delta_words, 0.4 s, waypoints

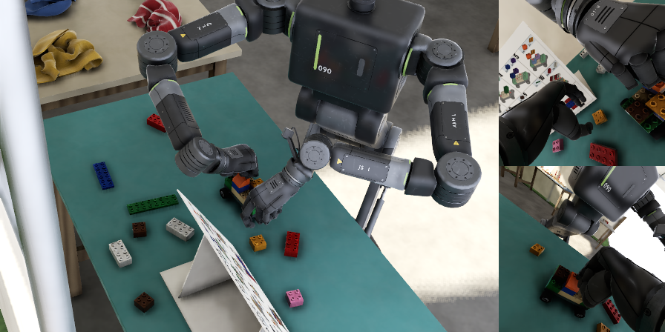R 82 1237 1266, 21 95 23, 79 -30 54, 0, tips 21 44 80, 17 49 125, 6 43 74, -10 40 66, -22 38 60. L 132 1239 1124, 0 100 0, 92 0 40, 45, tips 15 -17 124, 24 -76 125, 6 -77 125, -10 -40 66, -22 -39 60. Base. Camera 1341, 6 69 72, 100 -8 0

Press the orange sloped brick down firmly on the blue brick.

R up 2 away 1 tipleft 1t500500501i500500500m500500500r500500500l500500500 L left 1 near 1 tipaway 0 close 1t500500500i500500500m500500500r500500500l501500499 B500500500
